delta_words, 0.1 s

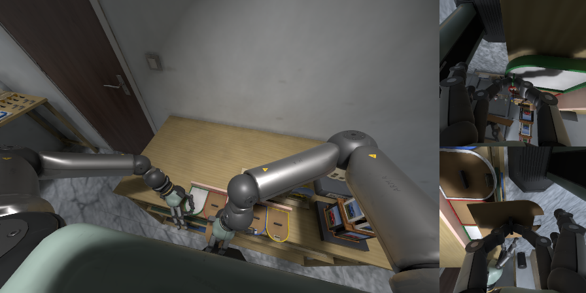R -8 624 117, -24 97 4, -15 0 -99, 0, tips 0 -12 143, 23 77 145, 0 6 146, -23 77 145. L -134 713 212, 53 80 -29, 34 11 93, 0, tips 0 10 144, 23 -82 144, 0 -7 146, -23 -78 145. Base. Head 11 50. Camera 744, 0 77 64, 100 0 0

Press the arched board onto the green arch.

R right 0 close 1t500513494i500500500m500481490r500500500 L left 1 down 1 near 1 tipaway 0 open 4t500503500i500500500m500496500r500499499 B500500500
